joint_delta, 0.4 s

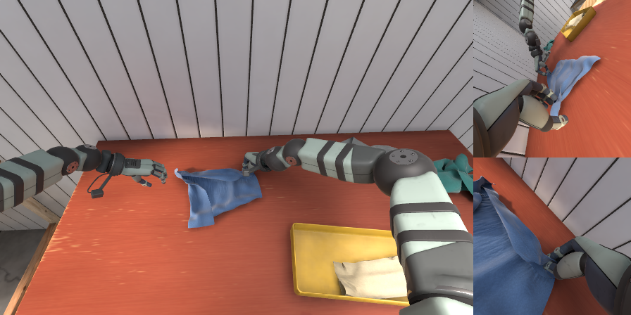R joints 86 24 65 76 26 11 -49, 606 -62 876, -6 23 -97, 97 25 0, 0, tips 12 38 103, 19 43 106, 3 38 106, -11 38 102. L joints 94 49 54 72 14 -48 -121, 546 231 927, 8 -25 -97, -14 96 -26, 34, tips 13 -16 105, 18 -63 105, 4 -63 105, -11 -63 102. Torso joints 801. Base. Head -3 50. Camera 133 -3 1530, 64 -3 -77, -5 -100 0

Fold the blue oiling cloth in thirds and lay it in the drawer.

R500500500501501501500500t506533477i496476486m502488491r500500500 L412429540315427407504501t500500500i500500500m500500500r500500500 B500500500
